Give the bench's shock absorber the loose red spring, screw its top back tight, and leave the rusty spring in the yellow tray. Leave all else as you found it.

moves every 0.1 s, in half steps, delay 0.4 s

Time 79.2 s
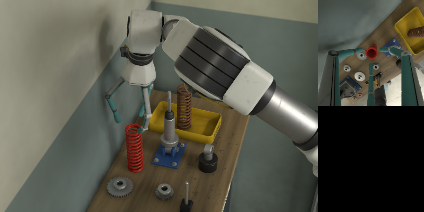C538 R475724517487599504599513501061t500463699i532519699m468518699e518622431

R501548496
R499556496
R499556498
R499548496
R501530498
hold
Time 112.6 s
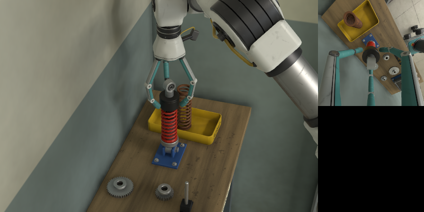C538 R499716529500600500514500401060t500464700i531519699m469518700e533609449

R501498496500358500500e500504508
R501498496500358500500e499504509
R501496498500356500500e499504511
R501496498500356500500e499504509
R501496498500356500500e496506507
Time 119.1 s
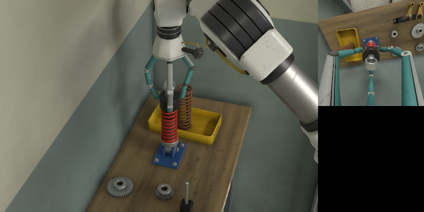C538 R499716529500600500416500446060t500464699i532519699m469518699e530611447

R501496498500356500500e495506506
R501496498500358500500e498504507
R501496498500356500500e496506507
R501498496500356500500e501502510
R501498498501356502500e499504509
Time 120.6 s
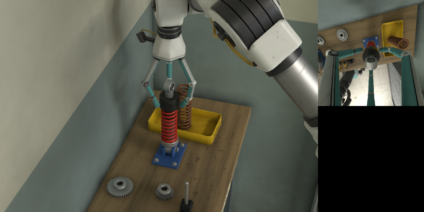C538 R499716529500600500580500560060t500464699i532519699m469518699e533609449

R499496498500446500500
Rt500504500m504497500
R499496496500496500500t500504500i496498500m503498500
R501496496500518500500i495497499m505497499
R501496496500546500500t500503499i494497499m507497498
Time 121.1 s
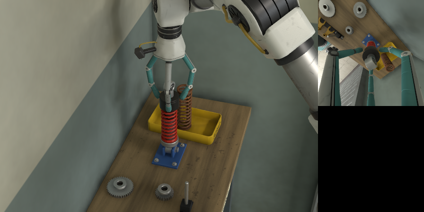C538 R499716529500600500500500600058t500465699i531518699m469518700e540605455

R501498498500580500500t500503499
R501498496500608500500m505496499
R501498498502624499500
R501498498502632499500i493499499
R501498498502634499500
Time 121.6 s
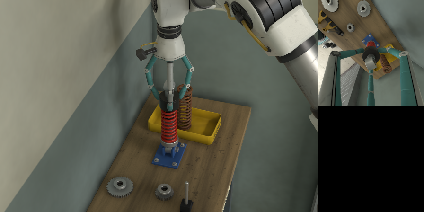C538 R499716529500600500500500600050t500469699i528515699m473516699e540605455

R501498496500636500500
R501498498500636500500
R501498498500636500500
R501498498502634499500
R501498496502634499500
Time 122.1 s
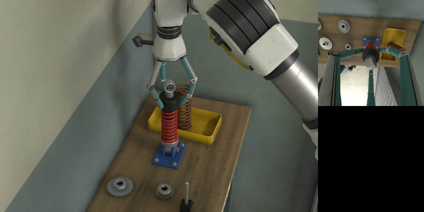C538 R499716529500600500575500566050t500469699i528515699m473515699e530611447

R501498496502634499500
R501498498500636500500i494500499m505496499e479528500
R501498498500636500500e487520504
R501498498500636500500e498506507
R501498498500636500500e498506507
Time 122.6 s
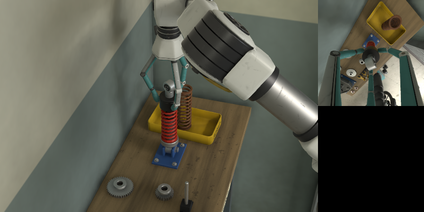C538 R499716529500600500599500484049t500469699i527515699m473515699e520621441

R501498498500636500500e499504509
R501498498500636500500e496508507
R501498498500636500500e495508506
R501498498500636500500e499504511
R501498498500636500500e497506505
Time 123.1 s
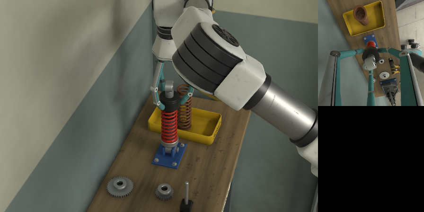C538 R499716529500600500533500406050t500469699i527516699m473515700e517624439

R501498498500636500500e502500508
R501498498500636500500e495508506
R501498498500636500500e499504509
R501498498500636500500e498506507
R501498496500628500500e501502510
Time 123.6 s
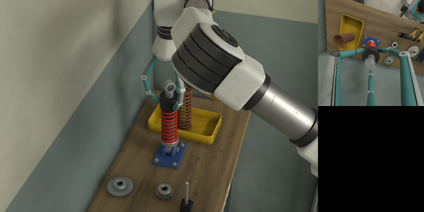C538 R499716529500600500440500420050t500469699i527516699m473515700e517625439

R501498498500616500500
R501498498500588500500
R501498498500552500500m505495499
hold
hold
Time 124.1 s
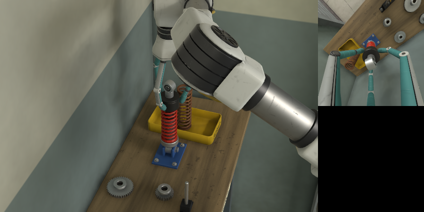C538 R499716529500600500400500504050t500469699i527516699m473515700e517625439

R501496496500502500500m504494499
hold
hold
Rt500507499i491495497m509491497e507492515
R501498498500504500500t500519495i475485491m524482491e511486515
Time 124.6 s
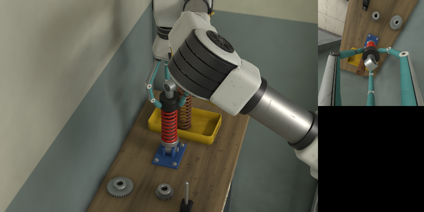C538 R499716529500600500409500542050t500469699i527517699m474516700e515627438

R501496498500514500500t500533489i459476482m541473481e515482516
R503496497500526500500t500539485i453472476m549470475
R501496498500544500500m548469475
R501496498500556500500t500538486m547468475
R501496496500546500500i451474476m545466475e490514503
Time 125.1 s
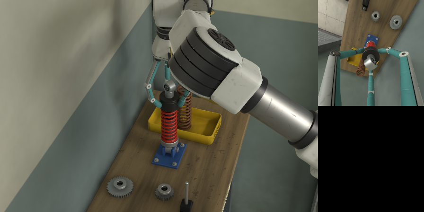C538 R499716529500600500410500543048t500469699i525516699m473515699e516626439

Ri449476476m544465476
hold
R501496496500504500500i449477476m543463476
hold
hold
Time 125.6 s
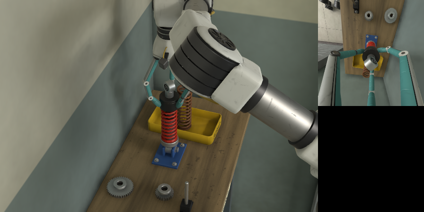C538 R499716529500600500425500566046t500471698i527513698m477518699e516626439

R501496498502518499500
R501496498502534499500i450477476m544462475
R501496498500552500500
R501496498500556500500
R501496498500544500500i449478476m542461475
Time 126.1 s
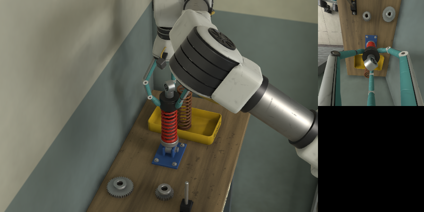C538 R499716529500600500427500569046t500471698i526514698m476517699e516626439

hold
R501496496500512500500i448480476m542460475
hold
hold
hold
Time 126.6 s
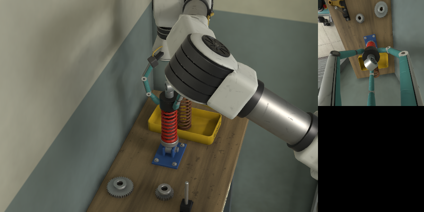C538 R499716529500600500450500587046t500471698i526513698m476517699e513629438

Rt500519495i472489491m524480491
R501494498500502500500t500499500i500500501m500500501
Ri501500500m499500500
R501496498500500500500t500499500i501501500m499500500
R501496498500494500500t500499500i501501499m499500499
R501496498500484500500t500498500i501501500m498500500e506494513
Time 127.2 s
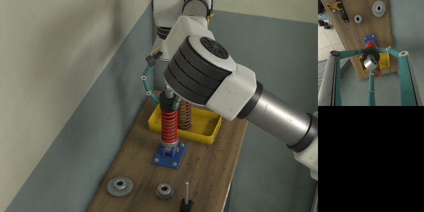C538 R499716529500600500454500589047t500470698i526514699m476517699e513630438

R501496498500458500500t500497500i502501500m497501500
R501498498500430500500t500498500i501501500m498501500e532458524
R501498498500398500500t500499501i502502500m497500500e542448527
R501496496500378500500t500499501e549442529
R501496496500366500500t500499501i501502500m498499500
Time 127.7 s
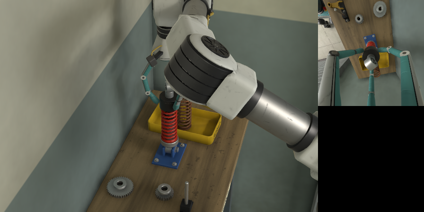C538 R499716529500600500449500586053t500467698i529515699m473519699e513629438

R501496496500360500500t500499500e543456533
R501496498500358500500t500499500m499500500
R501496498501358502500
R501498498501358502500
R499498496500358500500
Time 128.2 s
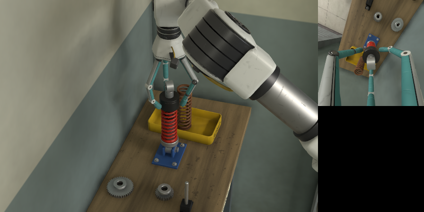C538 R499716529500600500406500535058t500464699i531517699m469519699e521619442

R499496496500358500500e525486528
R501496496500360500500e514494519
R501496498500360500500e506500513
R501498496500358500500e503502510
R501498498500358500500e496506507
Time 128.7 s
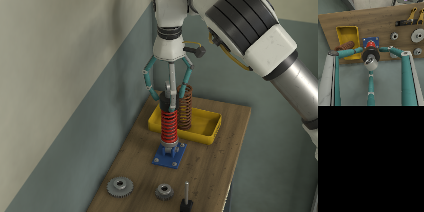C538 R499716529500600500428500430060t500464699i531518699m469518699e531611448

R501498498500360500500e495506506
R501496498500372500500e499504509
R501496498500390500500t500502500i498499500m502499500e497506505
R501496498501428502500t500504500i497498500m504497500e492508502
hold
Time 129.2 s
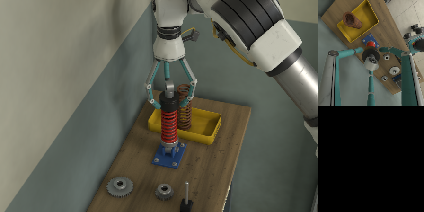C538 R499716529500600500522500402060t500464699i531518699m469518699e533609449

R501498496t500504500i497498500m504497500
R501498496500504500500t500504500i497498500
R501498498500532500500t500502500m503498500
R501498498500562500500t500503499i495497499m506497498
R501498498500596500500i494498499
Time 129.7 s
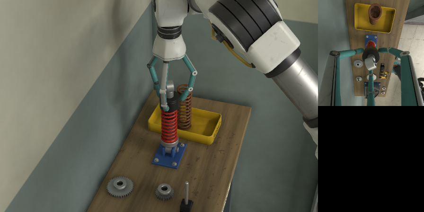C538 R499716529500600500573500432052t500467699i529516699m472516699e532610449

R501498498502618499500t500505499i493498499m506495499e456540480
R501496498502630499500i494499499m504493499
R501496498500634500500m504492499
R501496496500634500500
R501498496500636500500e459548489
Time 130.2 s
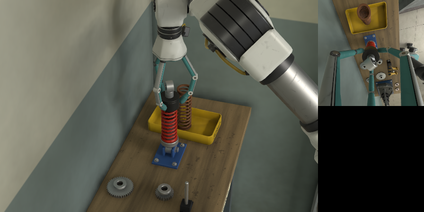C538 R499716529500600500551500414050t500468699i527515699m474517699e528612446

R501498496500636500500
R501498498500636500500e481526500
R501498498500636500500e485522505
R501498498500634500500e496508507
R501498498500624500500e494510508
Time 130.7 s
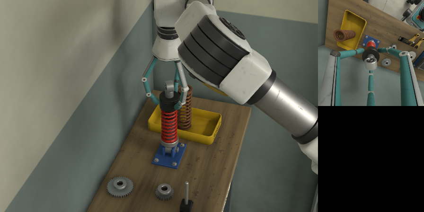C538 R499716529500600500451500413049t500469699i527515699m473515699e519621440

R501496498500606500500e498506507
R501496498500570500500
R501496496500536500500i493500499m506494498
hold
hold
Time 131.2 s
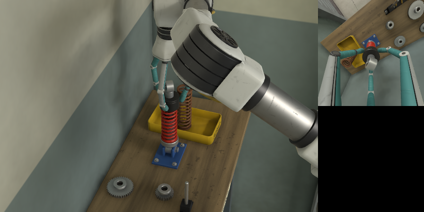C538 R499716529500600500401500489049t500469699i527515699m473516699e516625439

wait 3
R501498498500502500500t500513497i482490495m518488495
R501498498500504500500t500527492i466480487m535479487
R501498498500514500500t500540485i451471476m550470475
R501496496500526500500t500540485i450471475e499504509
R501496496500546500500e507492510
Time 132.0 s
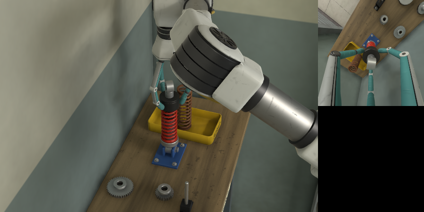C538 R499716529500600500401500511049t500469699i526517699m473515699e516625439

R500496494500558500500m546468476
R500496494500548500500i447475476m543466476
Ri446479475m543462475e498506507
Rt500538486i445482475m541459475
Ri444484475m539457475
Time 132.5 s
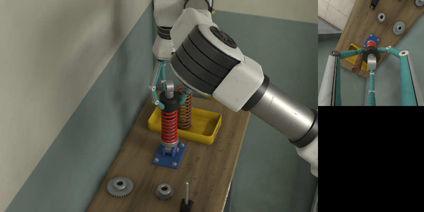C538 R499716529500600500403500523046t500471698i528514699m478517699e516625439

hold
Ri444486476m539455475
R501496496500500500500t500520494i471490491m524480491
R501496496500496500500t500501500i500499500m501500500
R501496496500492500500t500499500i501500500m500501500
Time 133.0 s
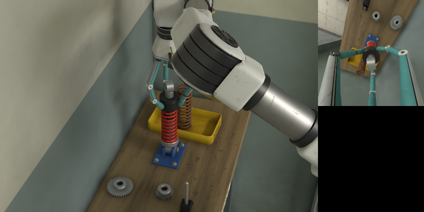C538 R499716529500600500409500542046t500471698i528509699m479521699e516625439

R501496496500488500500t500499500i501501500m499500500
R501498498500488500500t500499500i501501500m499500500
R501498498t500498500i502501500m499501500
R501490498t500490500i506506500m490502500
R501474498t500488501i507508500m487501500
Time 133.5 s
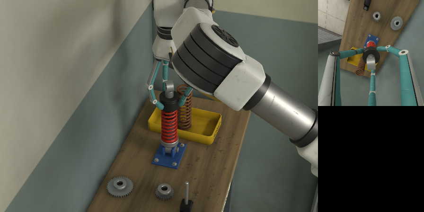C538 R499716529500600500408500539050t500469698i530510699m477523699e517625439

R501446498t500493501i505508500m490499500
R501416498t500498501e520474504
R503392497i500503500e528466502
R507378496m499499500e530464503
R524384491e531464499
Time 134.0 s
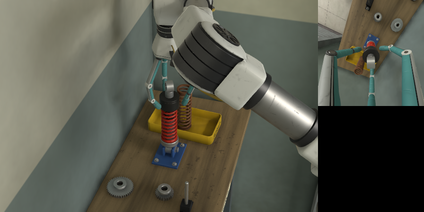C538 R499714529500600500406500535070t500458699i537517699m466523699e517624439

R551402482500500500500
R577426472
R596446466
R594464467e531466472
R577478472
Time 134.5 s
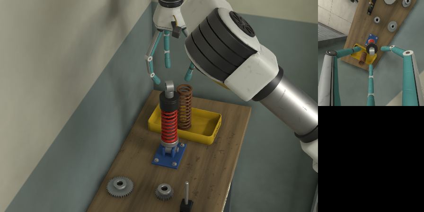C538 R501693529500600500406500535072t500457699i537521699m463521699e522617438

R553486482
hold
hold
hold
hold
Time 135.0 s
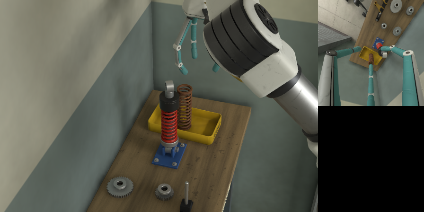C538 R518683523499600500406499535072t500457699i537521699m463521699e529609431

hold
hold
hold
hold
hold
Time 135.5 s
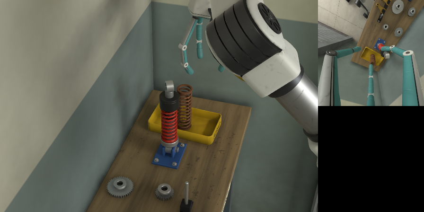C538 R521683522500600500406500534072t500457699i537521699m463521699e530608430

hold
hold
hold
hold
hold
